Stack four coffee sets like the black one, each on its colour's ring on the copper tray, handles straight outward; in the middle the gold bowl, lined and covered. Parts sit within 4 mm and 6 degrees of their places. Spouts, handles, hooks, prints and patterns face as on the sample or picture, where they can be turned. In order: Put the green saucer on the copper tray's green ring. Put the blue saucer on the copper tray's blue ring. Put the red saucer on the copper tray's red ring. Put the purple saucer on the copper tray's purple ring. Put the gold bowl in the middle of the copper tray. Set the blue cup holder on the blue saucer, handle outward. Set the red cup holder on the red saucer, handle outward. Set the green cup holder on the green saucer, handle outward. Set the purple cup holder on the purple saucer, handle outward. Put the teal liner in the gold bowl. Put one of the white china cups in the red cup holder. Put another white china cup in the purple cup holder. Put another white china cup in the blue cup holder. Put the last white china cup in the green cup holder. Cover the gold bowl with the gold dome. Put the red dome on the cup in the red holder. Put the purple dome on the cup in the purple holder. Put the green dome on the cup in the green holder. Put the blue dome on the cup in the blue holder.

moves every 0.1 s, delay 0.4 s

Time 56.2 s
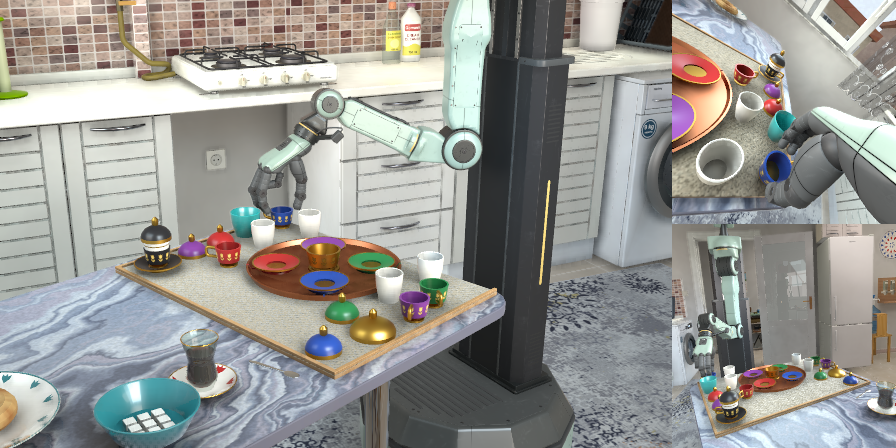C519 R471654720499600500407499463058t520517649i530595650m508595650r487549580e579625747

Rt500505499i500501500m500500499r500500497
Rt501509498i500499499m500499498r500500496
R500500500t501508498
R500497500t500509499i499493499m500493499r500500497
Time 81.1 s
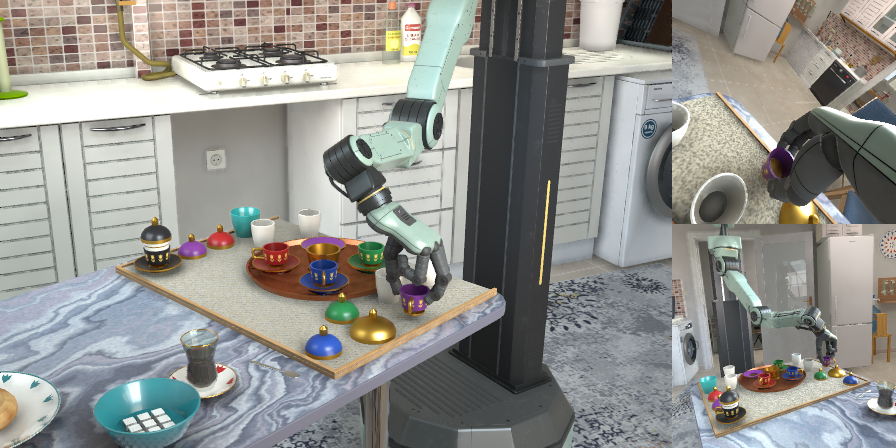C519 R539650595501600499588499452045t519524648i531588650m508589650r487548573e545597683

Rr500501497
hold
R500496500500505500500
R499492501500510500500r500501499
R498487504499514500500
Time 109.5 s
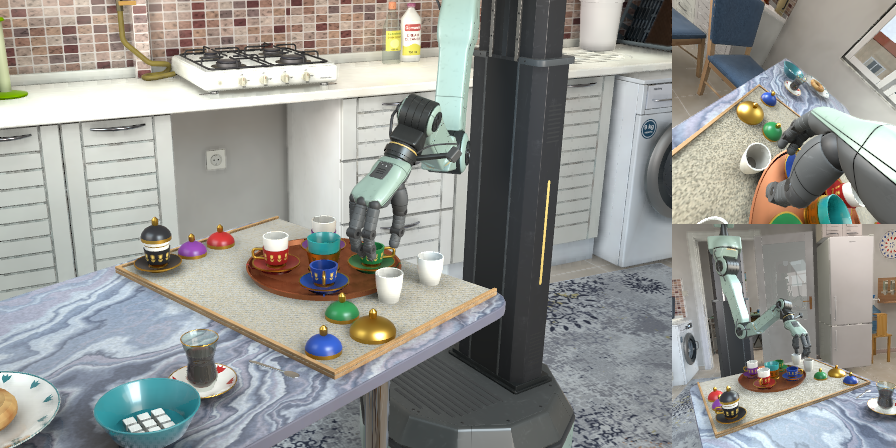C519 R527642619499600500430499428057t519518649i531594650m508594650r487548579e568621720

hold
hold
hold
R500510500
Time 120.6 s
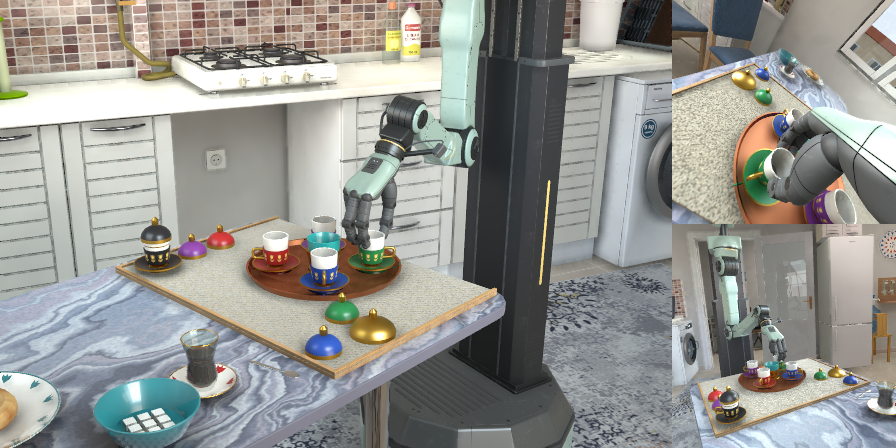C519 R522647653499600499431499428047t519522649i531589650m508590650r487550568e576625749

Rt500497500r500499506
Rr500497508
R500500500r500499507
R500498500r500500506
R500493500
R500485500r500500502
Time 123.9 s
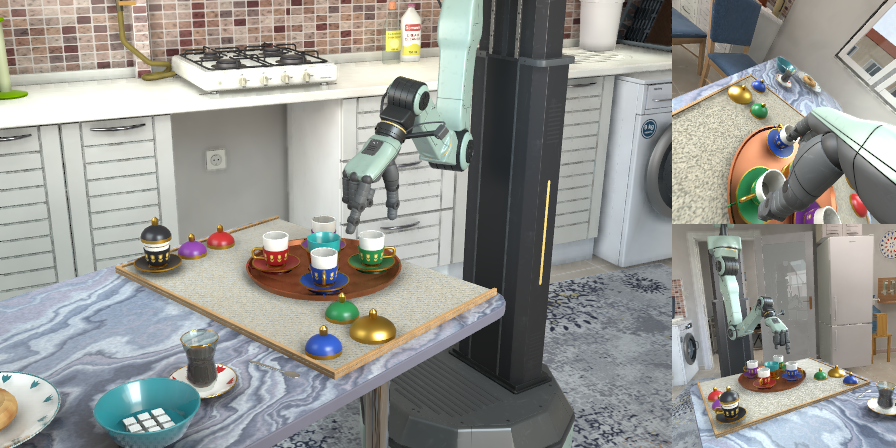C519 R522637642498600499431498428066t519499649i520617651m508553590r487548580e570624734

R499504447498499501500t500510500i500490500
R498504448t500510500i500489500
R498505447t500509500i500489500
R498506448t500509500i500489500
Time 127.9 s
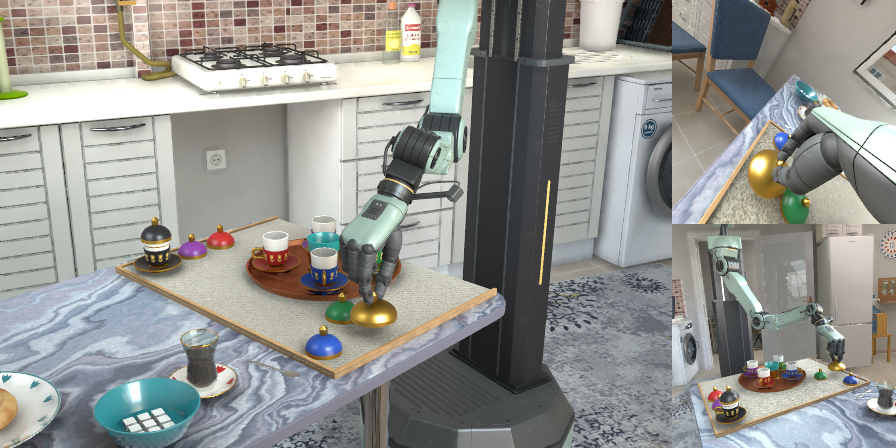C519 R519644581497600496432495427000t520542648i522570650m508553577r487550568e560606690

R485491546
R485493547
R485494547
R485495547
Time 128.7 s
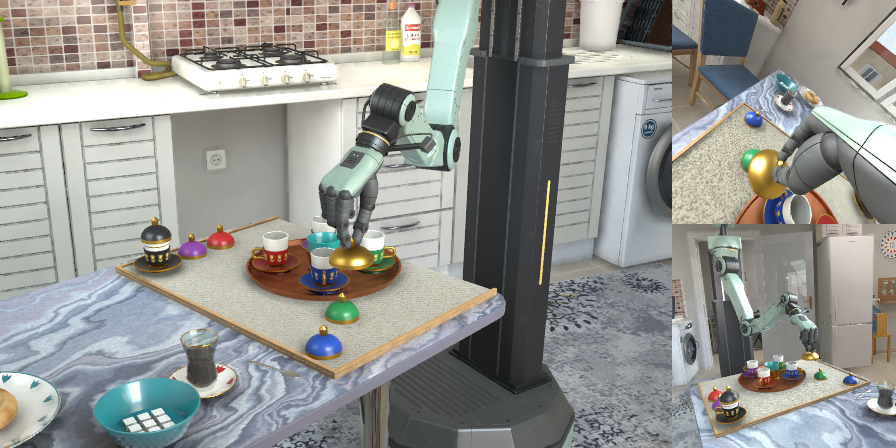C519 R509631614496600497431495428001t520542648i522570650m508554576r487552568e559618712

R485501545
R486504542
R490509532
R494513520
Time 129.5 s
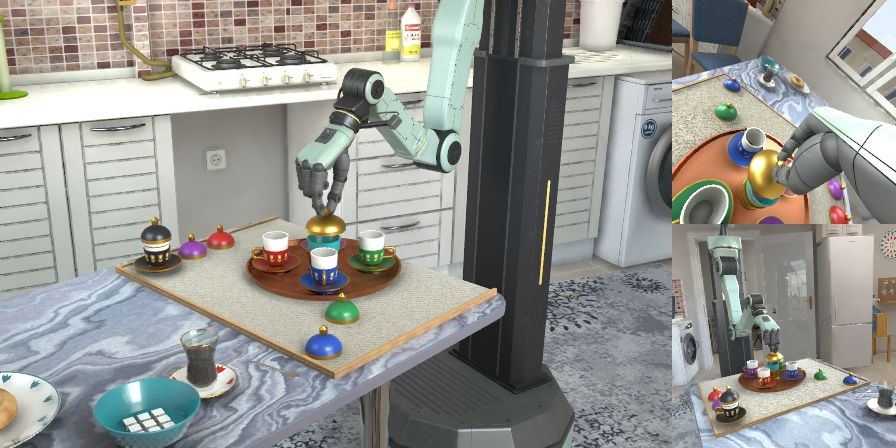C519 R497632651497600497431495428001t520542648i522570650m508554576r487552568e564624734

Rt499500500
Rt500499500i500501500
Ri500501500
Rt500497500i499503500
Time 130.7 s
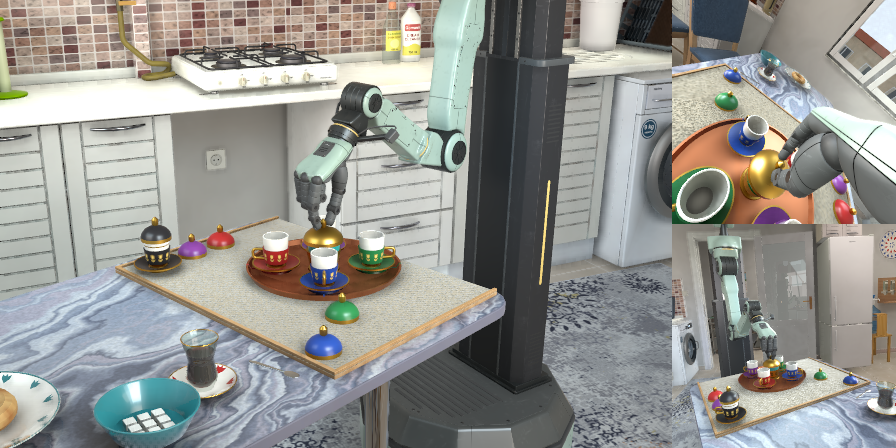C519 R497638653496600497431495428007t519538648i521576650m508553580r487551571e566624737

R473495518500501499500m500500503r500499502
R461502525500502499500
R455506528
R454508530501502500500
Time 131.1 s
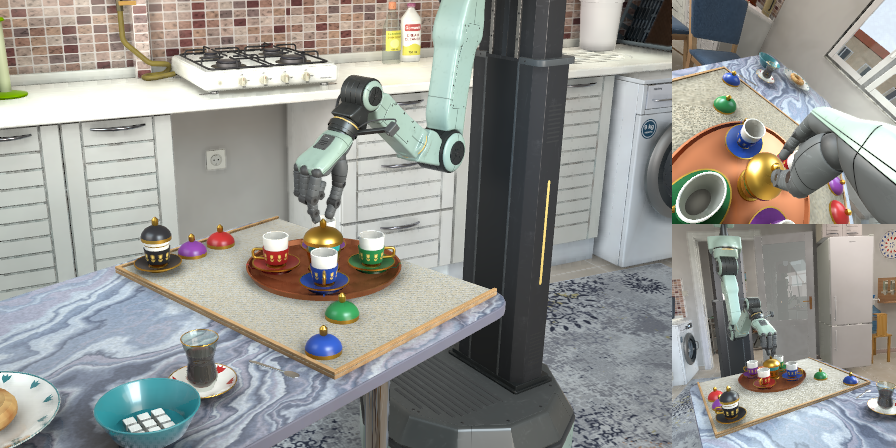C519 R496633653496600497431495428008t519537648i521576650m508552587r487549578e564624735

R454508529
R454509529500502501500
R454510530500502501500
R454511530500502500500
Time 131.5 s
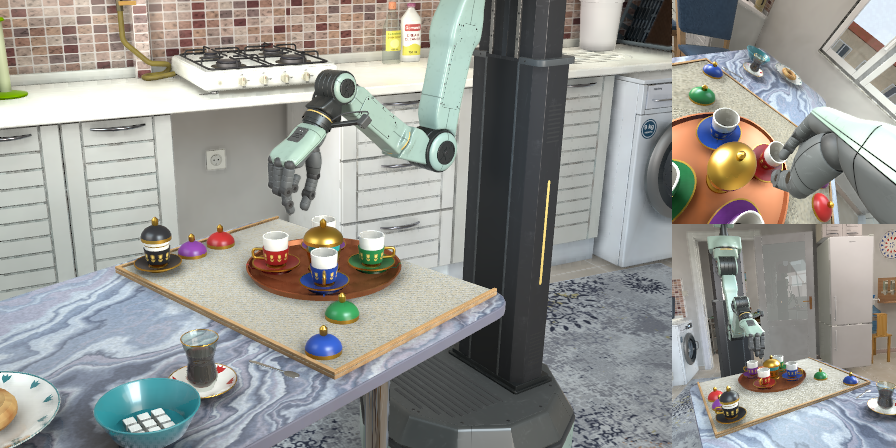C519 R478634665497600497430496429009t519536648i521576650m508552589r487548580e557623734

R454511529500502500500
R459511526500502501500
R465511522501502501500
R476510515501502501500
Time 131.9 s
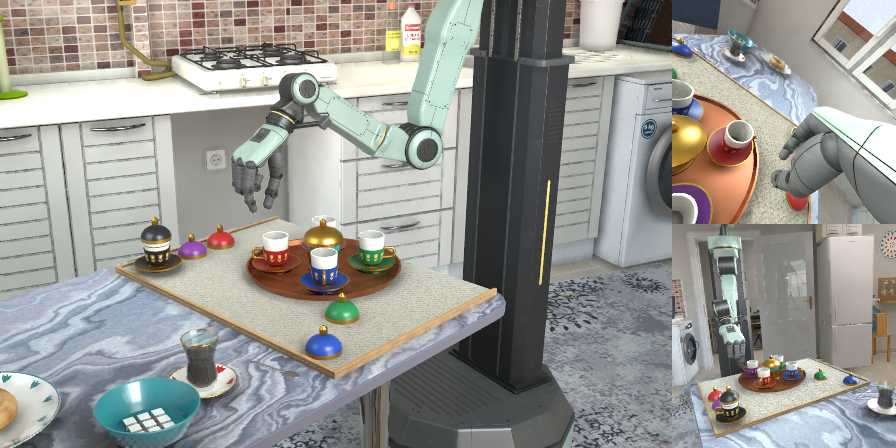C519 R458637678497600497428496431009t519536648i521576650m508552589r487548580e547620735

R487509509500502501500
R495506503
hold
hold
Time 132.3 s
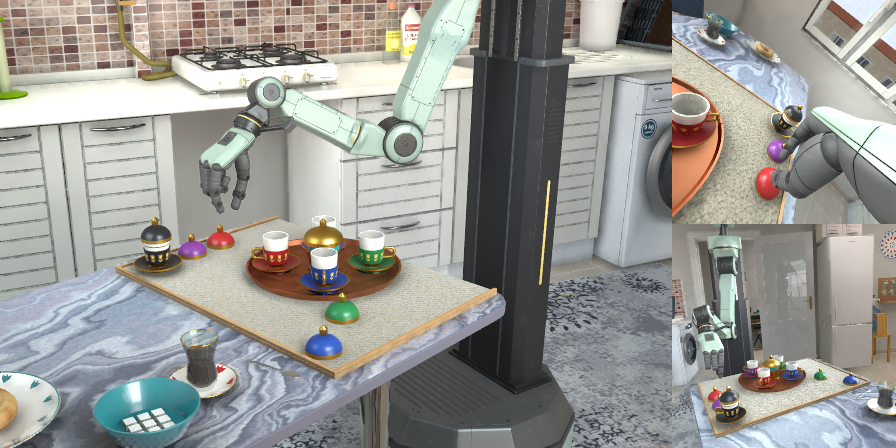C519 R441642689498600497426496433009t519536648i521576650m508552589r487548580e538617737

hold
R500512500
R500522501
R500525501
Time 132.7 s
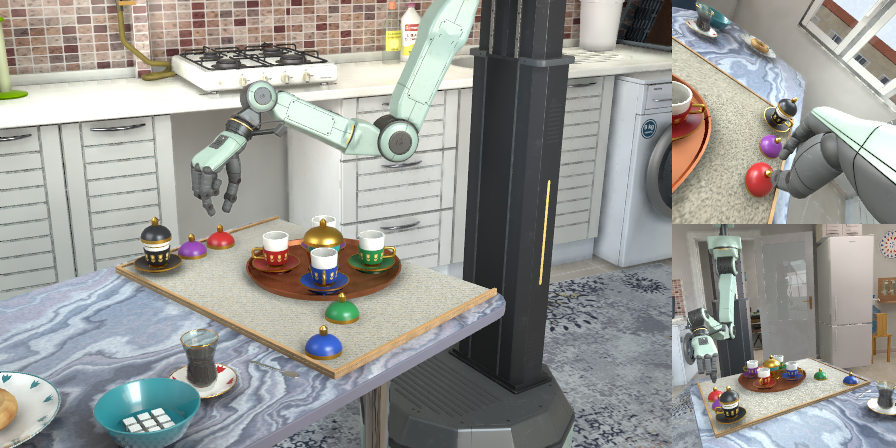C519 R438644690497600497425496434009t519536648i521576650m508552589r487548580e538617737

R500521500t500501500i500498500
R500514500t500504500i500495500
R500507500i501495500
R500503500t500504500i501495500
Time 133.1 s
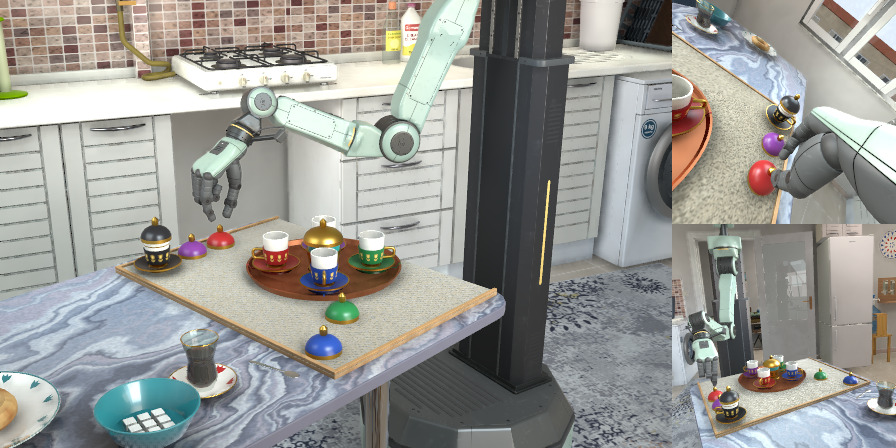C519 R438649690497600497425496434009t519536648i521576650m508552589r487548580e540618737

Rt500504500i501495500
Rt500504500i500495500
Rt500502499i500497499
R500500500t501506498i501494497m500500497r500500497
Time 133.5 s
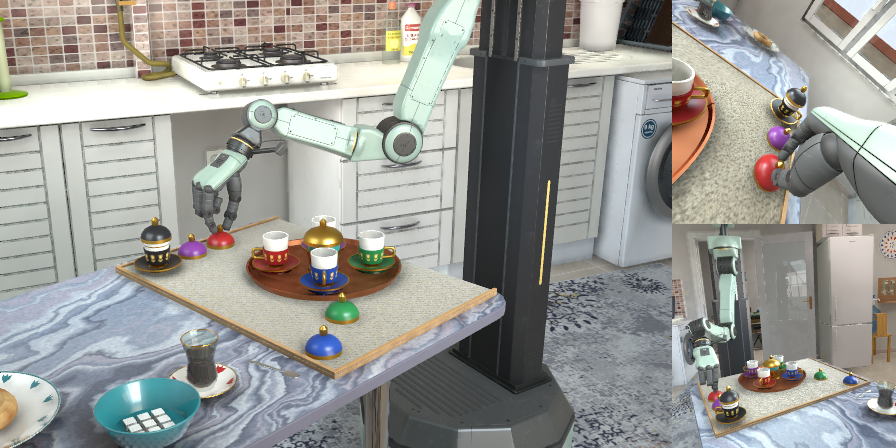C519 R438654690497600497425496434003t519540648i521572650m508552589r487548580e540618738

R500497500t501509497i501491496m500499496r500500496
R500491500
R500486500t501510497i501491497m500500496r500500496
R500486500m500500496
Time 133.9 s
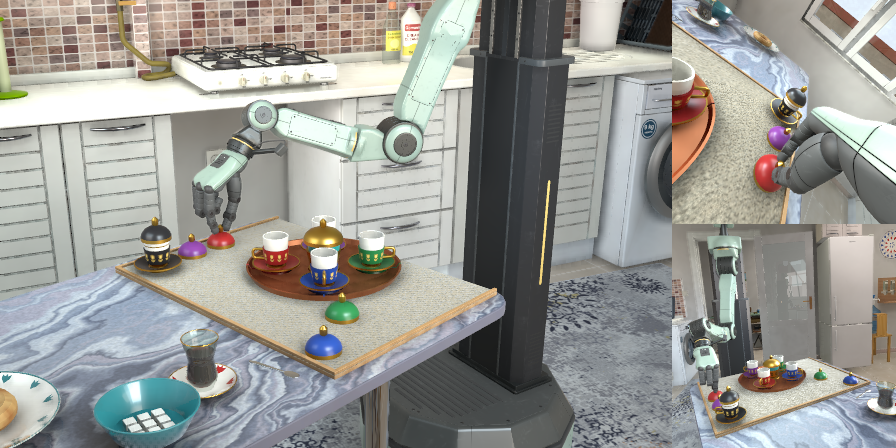C519 R438654690497600497425496434001t519540649i521570651m508552589r487548580e541618738

R500488500m500500496r500500497
R500494500m500500496r500501497
hold
Rm500500496r500501497
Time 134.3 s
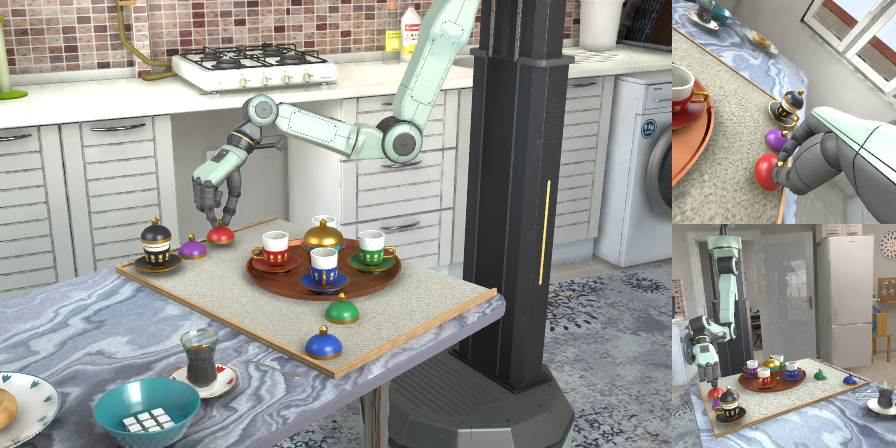C519 R438649690497600497425495434000t519541648i522569650m508552584r487548575e539618737

hold
R500500500m500501497r500501497
R502494497
R506488493
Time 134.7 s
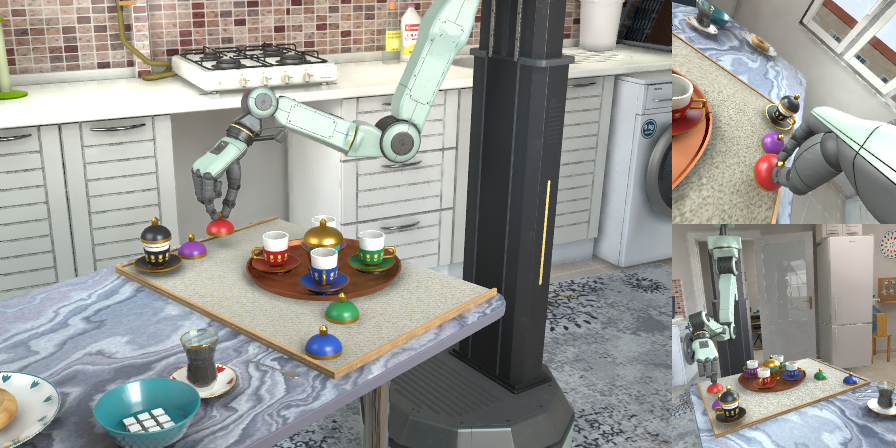C519 R438647690497600497425496434000t519541648i522569650m508552580r487549571e539618737

R513484485m500501499r500502499
R520483477
R526484472
R528486469
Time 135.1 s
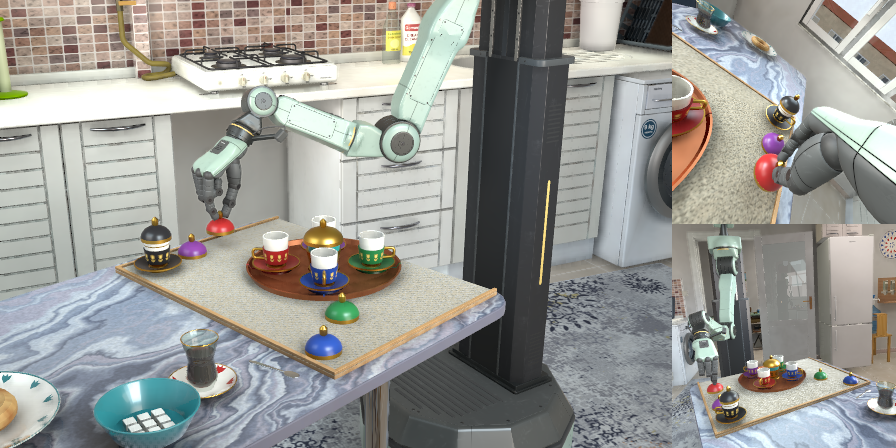C519 R439645689497600497425495434001t519541648i522569650m508553577r487550568e539618737

R528487468
R529487467501500499500
R529489467
R529490467
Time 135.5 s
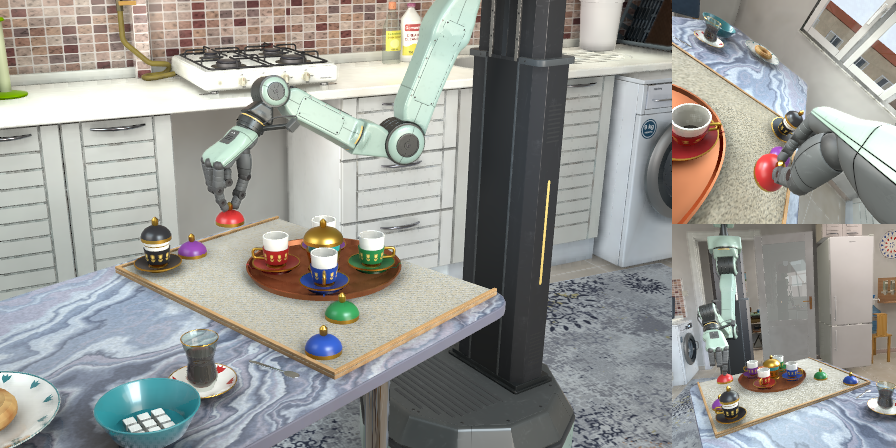C519 R449637679496600497425495434001t519541648i522569650m508554576r487552567e543619733

R528493468
R526496471
R520503478
R512510486
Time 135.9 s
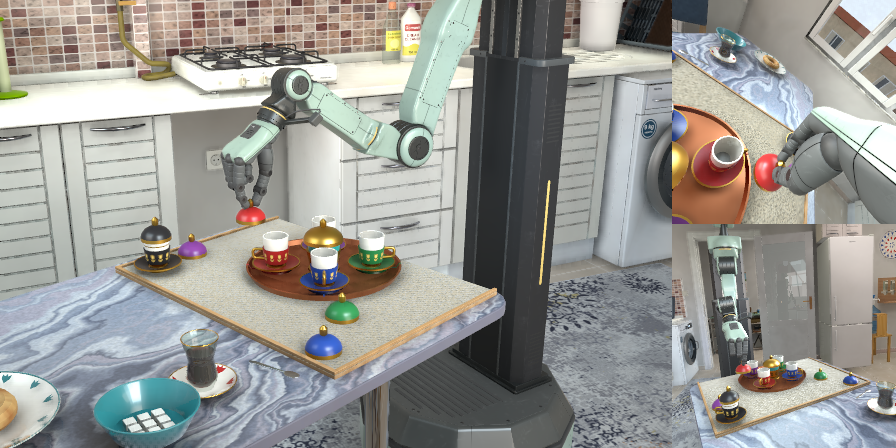C519 R461631664497600498425496434001t519541648i522569650m508554576r487552567e546619728

R505515494
R501517499t501507498i501493498
R500513500t500502499i500498499
R500509500t500499500i500501500
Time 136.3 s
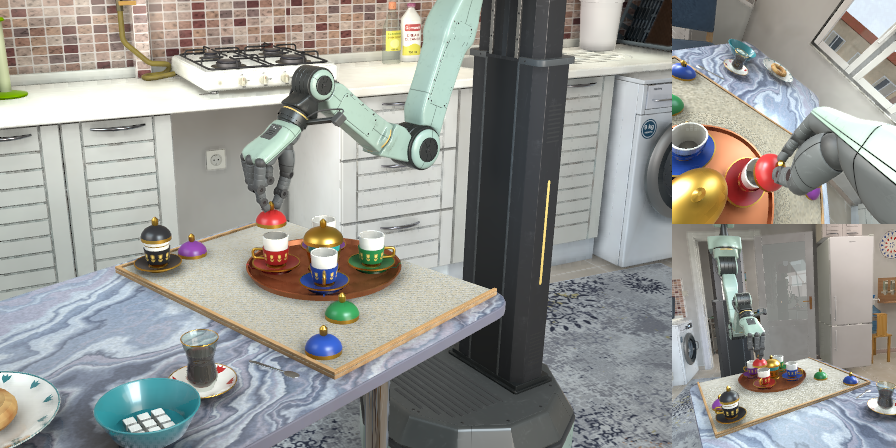C519 R472631653497600498425497434001t519541648i522569650m508554576r487552567e550619725

hold
Rt500499500i500501500
Ri500501500
Rt500497500i499503500
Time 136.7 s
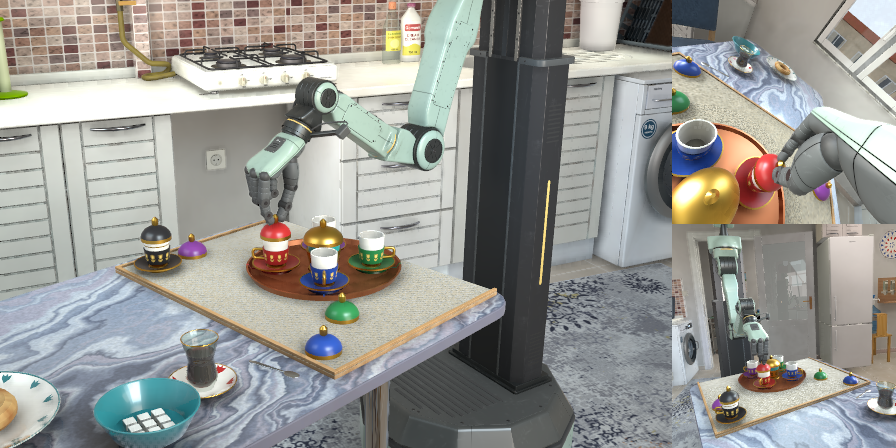C519 R472636652497600498425497434002t519541648i521570650m508554576r487552567e552620727

hold
Rm500500502r500499502
R500499500i500502500m500501505r500498506
R500496500i500502500m500500506
R500490500m499499509r500499506
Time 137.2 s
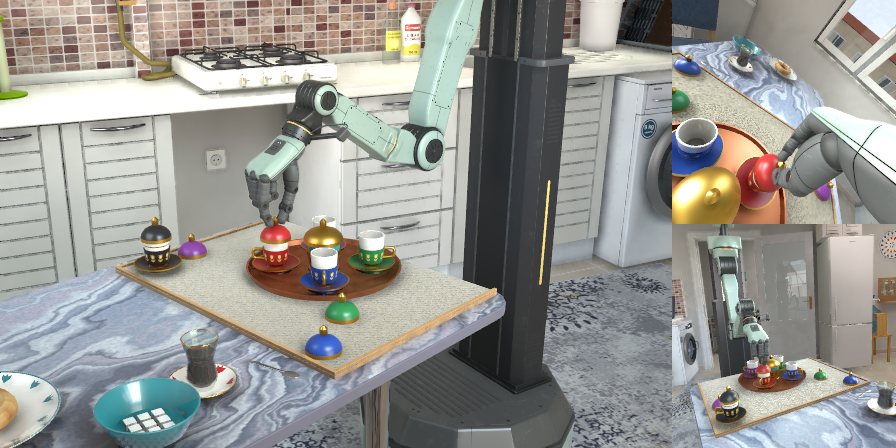C519 R472637652497600498425497434006t519538648i521573650m508554576r487552567e552620727

R498485501r500499506
R486488507m500500503r500499506
R472494514m500500503r500499504
R461501519r500499502
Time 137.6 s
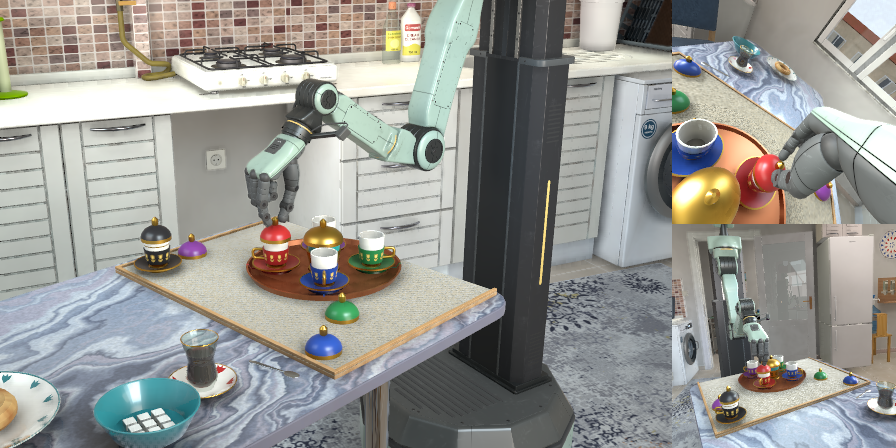C519 R472635652497600498425497434008t519537648i521575650m508554581r487550573e551620726

R455506522
R453509523499500501500m500500502
R453510523
R454511522
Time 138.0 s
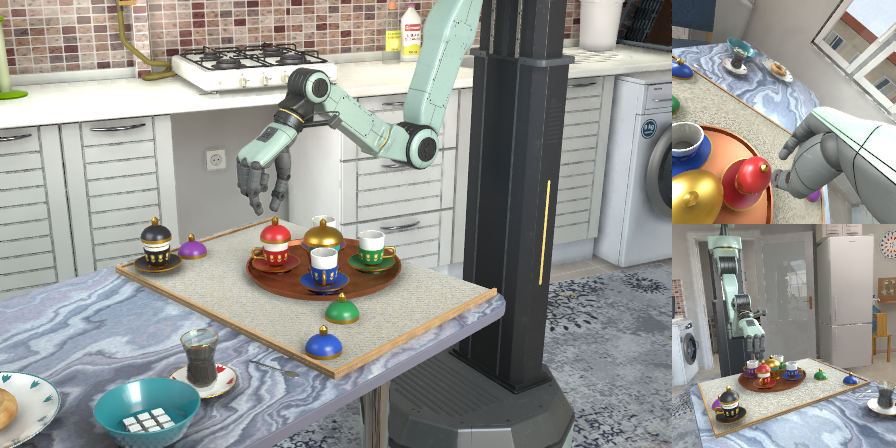C519 R464631656497600498425497434008t519537648i521576650m508553587r487549579e544618725

R454513522
R459515520
R466516517
R479516510
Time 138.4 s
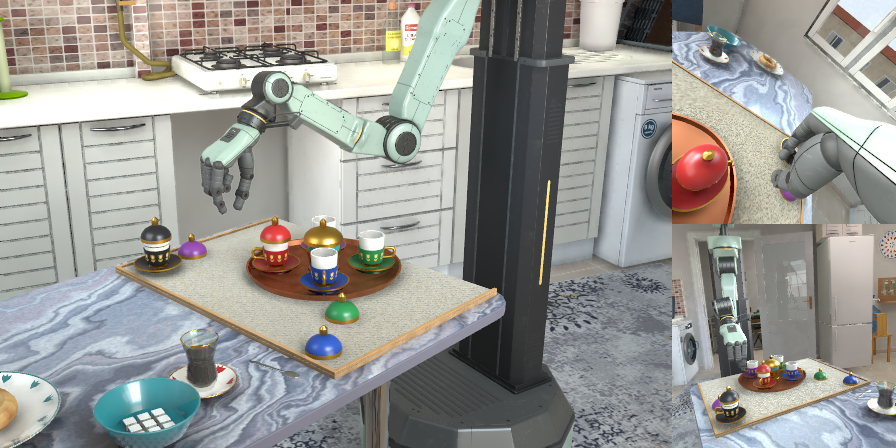C519 R443635666497600497425496434008t519537648i521576650m508553589r487548579e533614727

R490514504
R497508501
R500503500
hold
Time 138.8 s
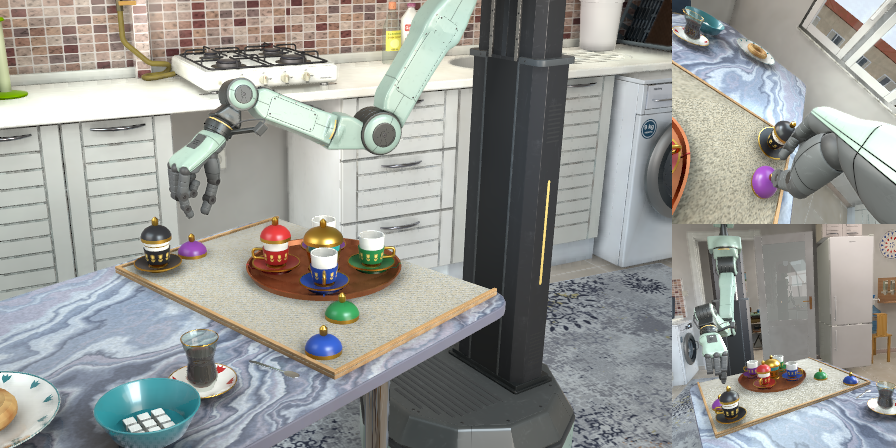C519 R426641675498600497425496434008t519537648i521576650m508553590r487548579e525610729

hold
R500512500
R500522500
R500525500
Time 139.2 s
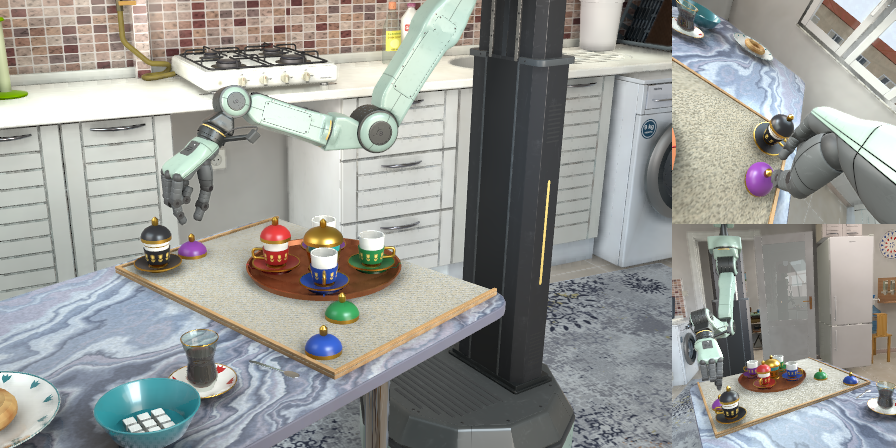C519 R425643675497600497425496434008t519537648i521576650m508553590r487548579e525610729

R500521500i500499500
R500515500t500504500i500496500
R500508500
Ri500496500
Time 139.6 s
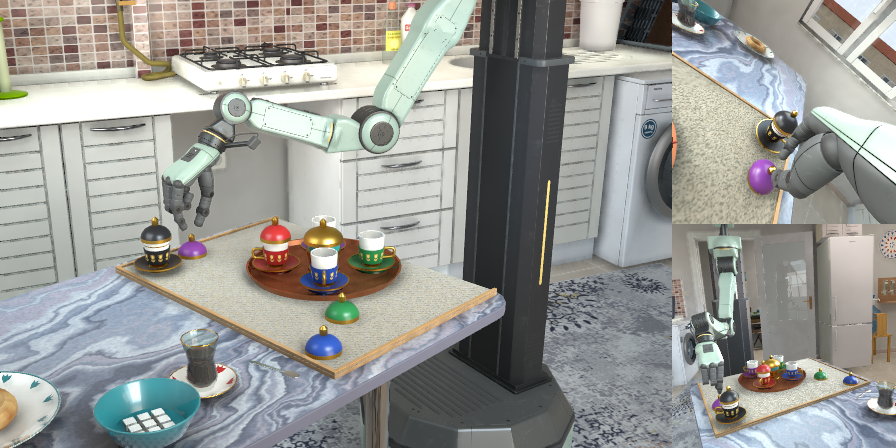C519 R425649675497600497425496434008t519537648i521576650m508553590r487548579e526610729

Rt500503500i500495500
Rt500503500
Rt501500500i500499500
R500500500t501504499i501496498m500500498r500500499
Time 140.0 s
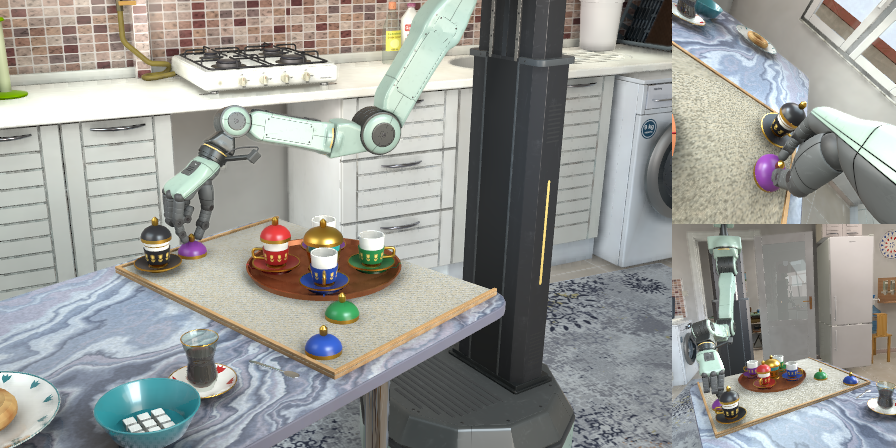C519 R425654675497600497425496434003t519540648i521572650m508553590r487548579e526611730

R500497500t501508498i501492497m500499496r500500496
R500491500t501510497i502491497
R500486500t501510497m500500496r500500496
R500486500i501491497m500500496r500500497
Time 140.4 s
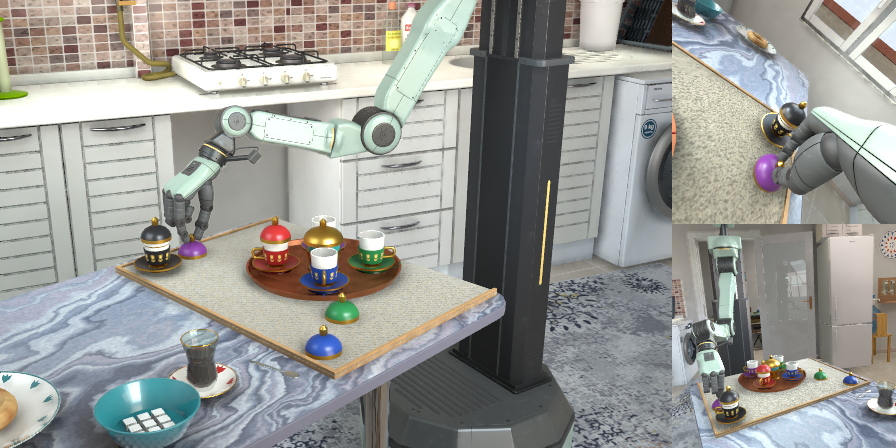C519 R425654675497600497425496434002t519540649i521571651m508553590r487548579e527611730

R500488500m500500496r500500497
Rm500500496r500500497
R500499499m500500496r500501497
hold
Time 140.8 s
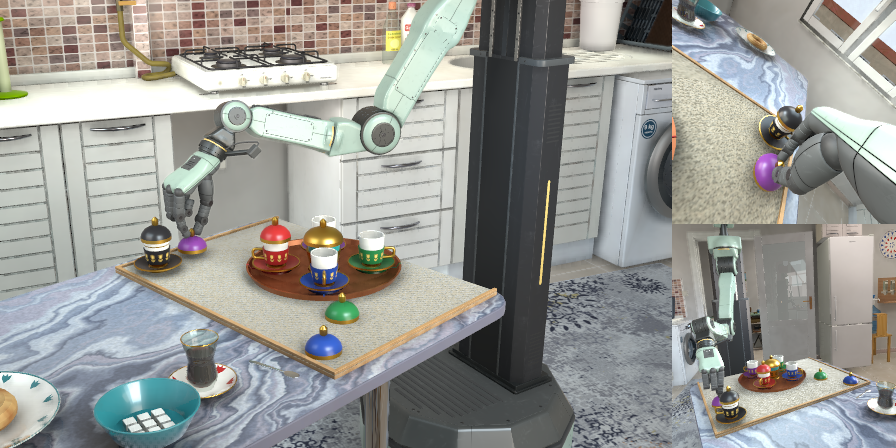C519 R425650675496600497425495434000t520542648i522570650m508552585r487548575e526611729

Rm500500497r500501497
R501500500
R508498501m500501497r500501498
R518496501
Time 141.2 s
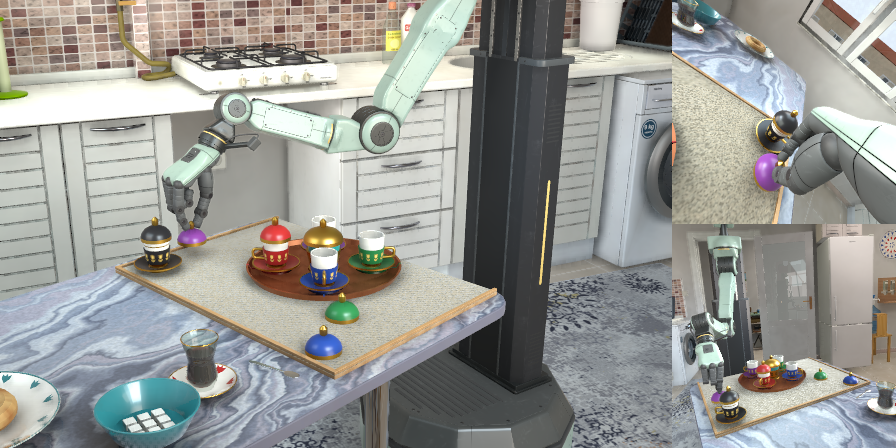C519 R425647675497600497425496434000t520542648i521570650m508553580r487549571e526610729

R529493501m500501498r500502499
R538490501
R544489501
R548488501
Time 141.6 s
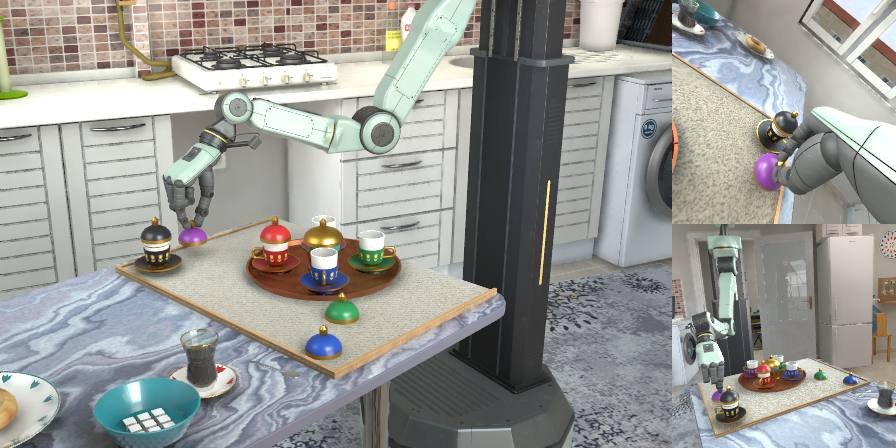C519 R427646675497600497425495434001t520542648i521570650m508553577r487550569e529612730

R549487502
R549487502
R550488501
R550489501
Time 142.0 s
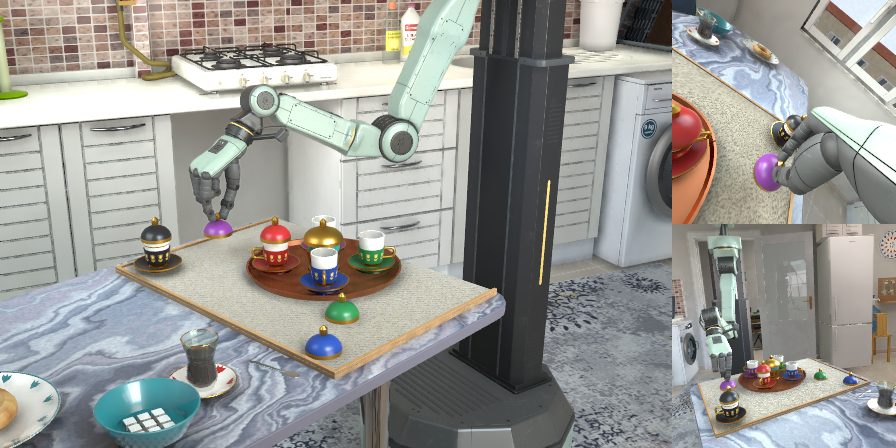C519 R445641676496600497425495434001t520542648i521570650m508554576r487552568e542619733

R549489502
R549489502
R548492501
R544495501
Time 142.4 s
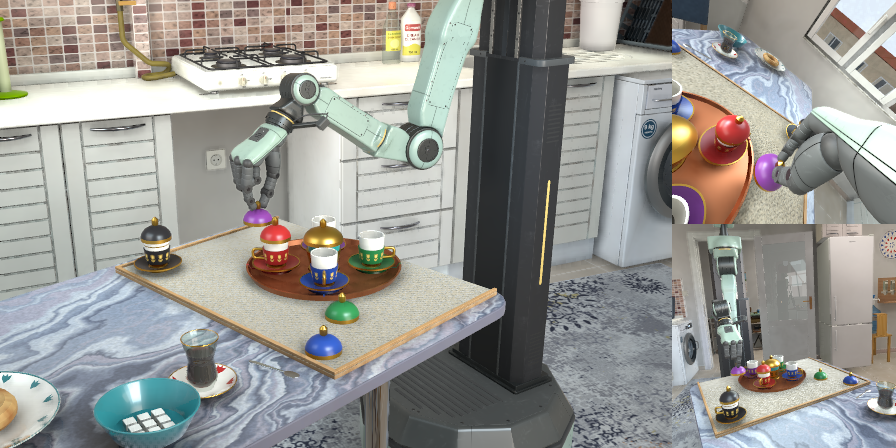C519 R467635677496600497425495434001t520542648i521570650m508554576r487552568e557623737

R534502501
R522510500
R511515500
R503516500t500507498i501493498
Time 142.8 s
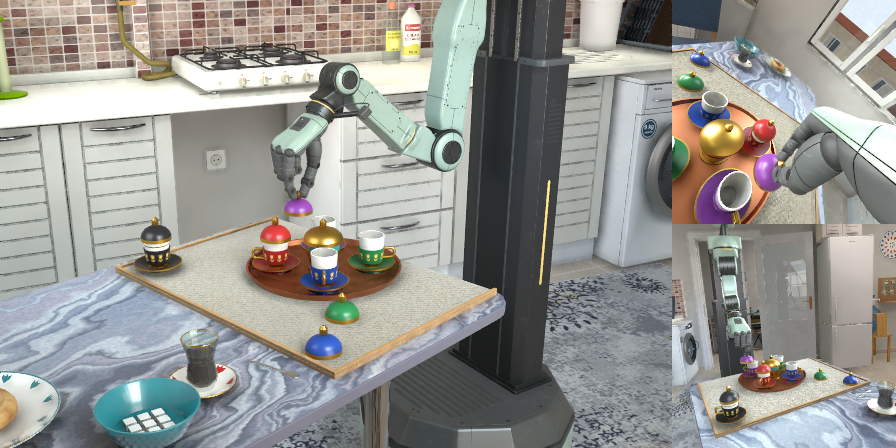C519 R488630677496600497425495434001t520542648i521570650m508554576r487552568e570625743

R500513500t500502499i500498499
R500510500t500499500i500501500
hold
Rt500499500i500501500
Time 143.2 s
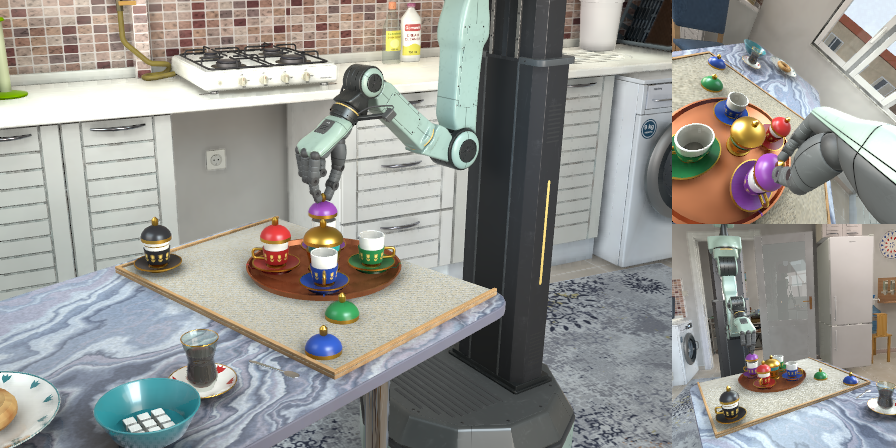C519 R496634678496600497425495434001t520542648i521570650m508554576r487552568e576625747

Ri500501500
Rt500497500i499503500
hold
Rm500500501r500499501
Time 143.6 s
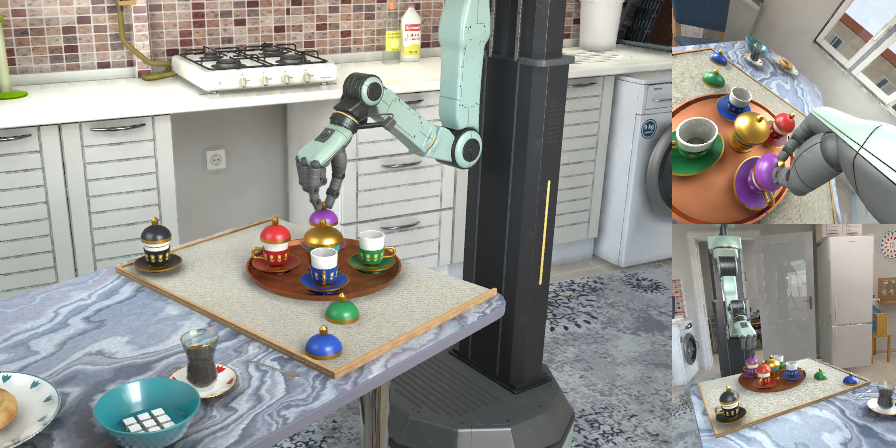C519 R496637678497600497425496434003t519540648i521572650m508554576r487552568e577625748

R500499500i500502500m500499506r500498506
R500496500t500499500m500499505
R500490500m500499509r500499507
R500485498m500500505r500499506
R502484487m500501505r500499505
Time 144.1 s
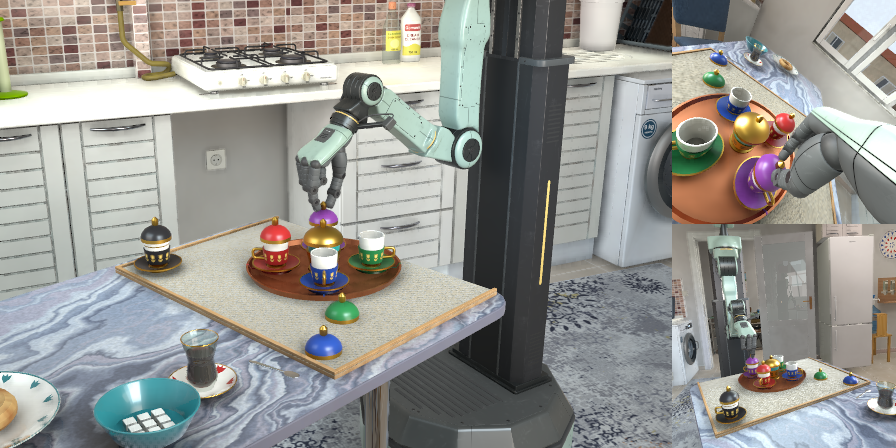C519 R496637678497600497425496434007t519537648i521575650m508554576r487551568e577625748

R503488474500499499500m500500503
R504495462m500500503r500500502
R505501454500499500500r500500501
R506504451500498500500m499500502
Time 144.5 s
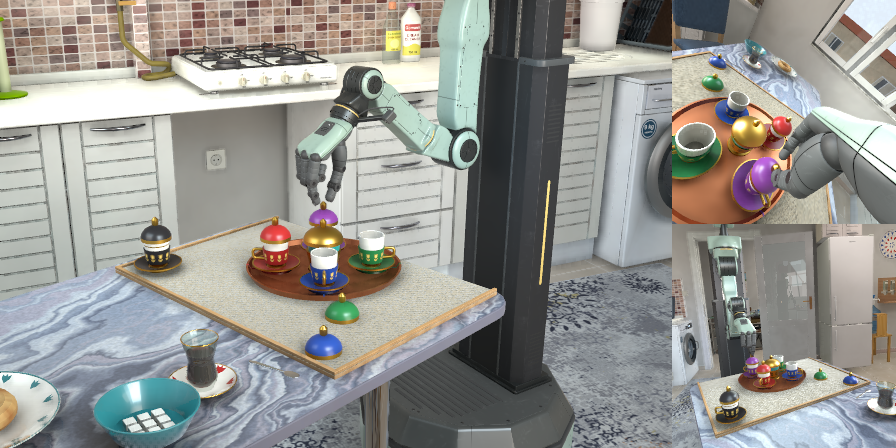C519 R497631677496600497425495434008t519537648i521576650m508553585r487549577e573625745

R506505451
R506507451499499500500
R506508451499498500500m500500501
R506508452
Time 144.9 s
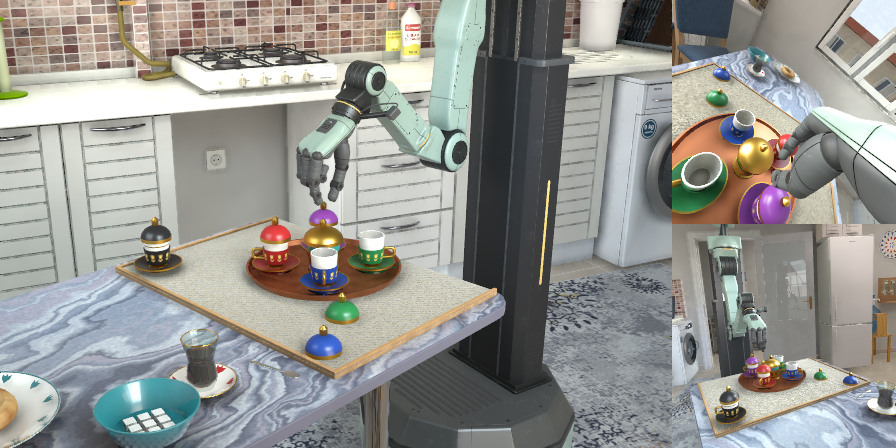C519 R499629659497600497426496433008t519537648i521576650m508553588r487549579e565624735

R506508452499499501500
R506509451499498501500
R506510451
R505511452499499500500
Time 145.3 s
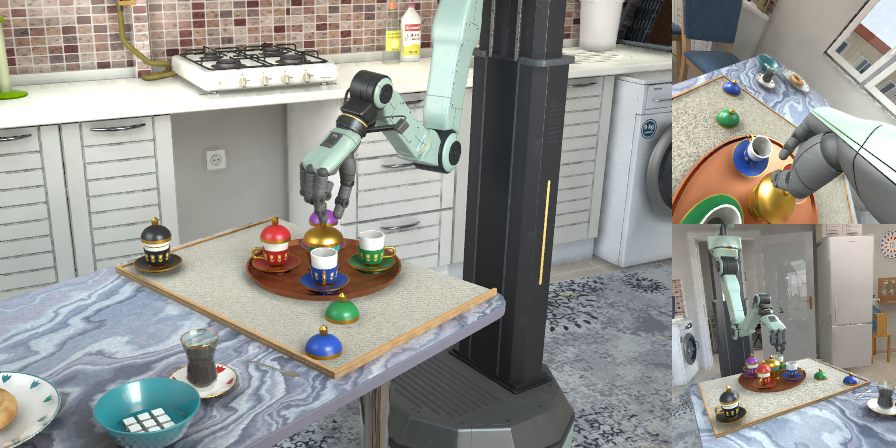C519 R501632637498600498428497431008t519537648i521576650m508552589r487549579e561621723

R505512454499499500500
R505513458499498500500
R504514465
R502514478499499500500
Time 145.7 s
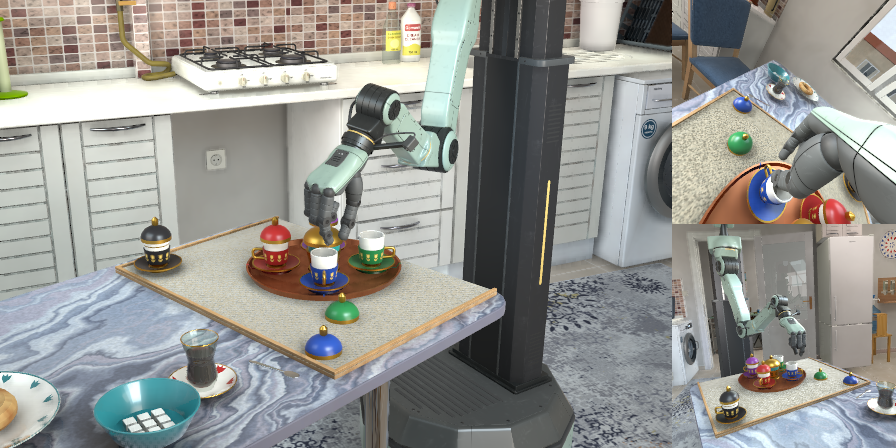C519 R504636616497600498429497430008t519537648i521576650m508552589r487549579e558616710

R500513490
R500508496
hold
hold
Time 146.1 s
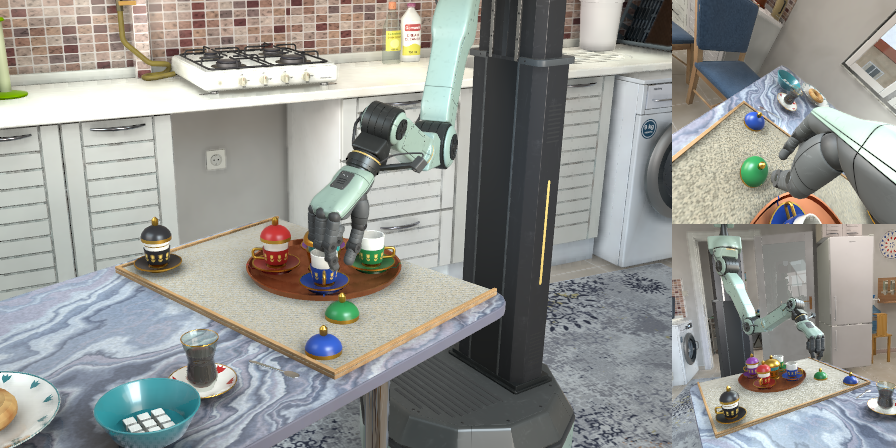C519 R507641598497600498430497428008t519537648i521576650m508552589r487549579e556612700

hold
R499512501
R499523501499499500500
R499526501
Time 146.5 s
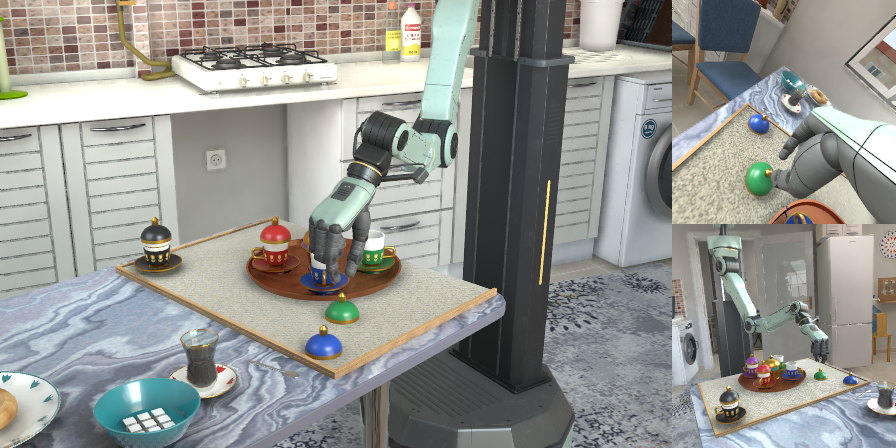C519 R507643597497600498431496428008t519537648i521576650m508552589r487549579e557612700

R500522500i500499500
R500514500t500504500i500495500
R500507500
Ri500495500
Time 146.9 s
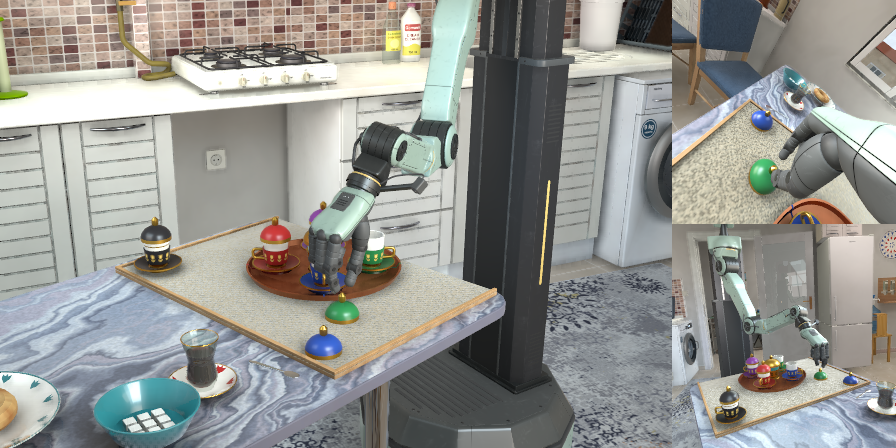C519 R506651597498600497431496427008t519537648i521576650m508552589r487549579e557613702

Rt500503500i501495500
Rt500501500i500497500
Rt500502500i500497499m500500499
R500500500t501506498i501494497m500500497r500500497
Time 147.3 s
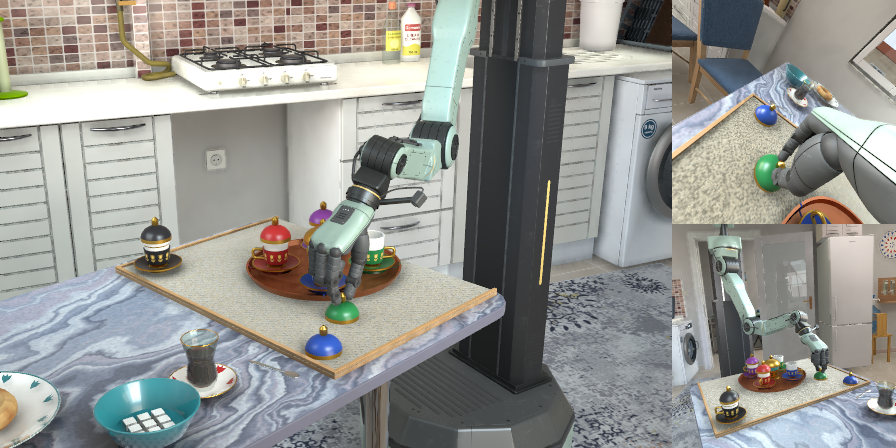C519 R506654597497600497431496427003t519540648i521572650m508552590r487549579e557613703

R500497500t501510497i501491497m500500496r500500496
R500491500m500500496
R500486500m500500496r500500497
R500486500i501491497m500500496r500500497
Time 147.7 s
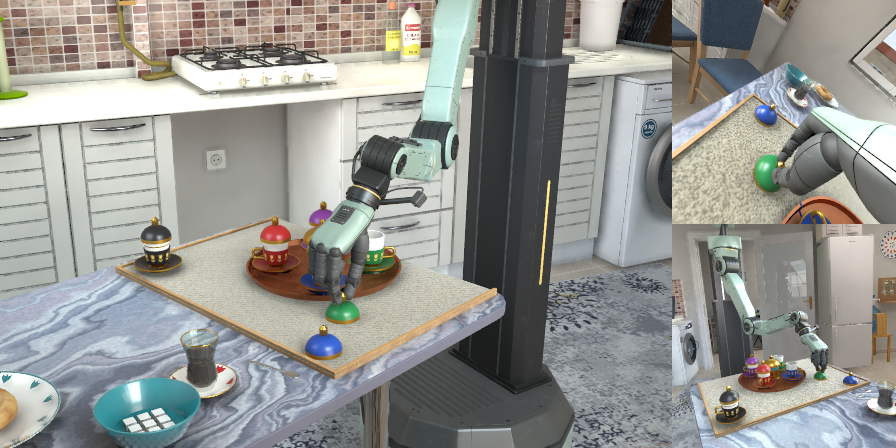C519 R506654597497600497431496427002t519540649i521569650m508553589r487549579e557613703

R500488500m500500496r500500497
R500494500m500500496r500500497
Rm500500496r500501497
hold
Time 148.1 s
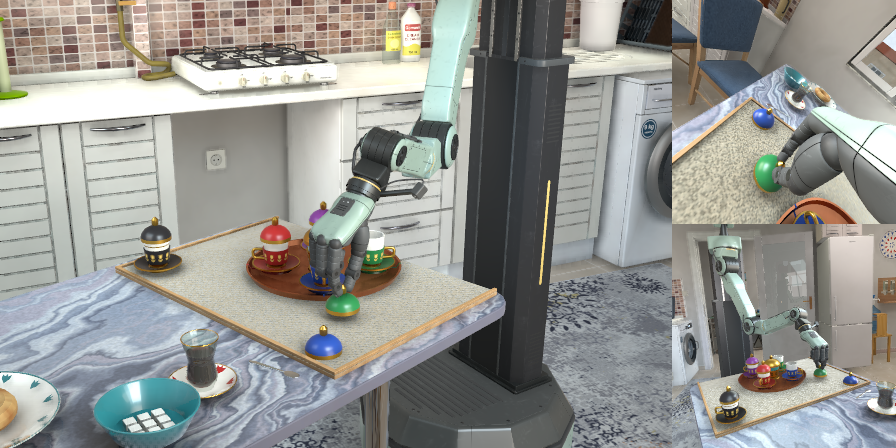C519 R506649597497600496431495427001t519541648i522569650m508553583r487549574e557613702

Rm500500497r500501497
R500500501
R500492502m500501497r500501498
R501483506
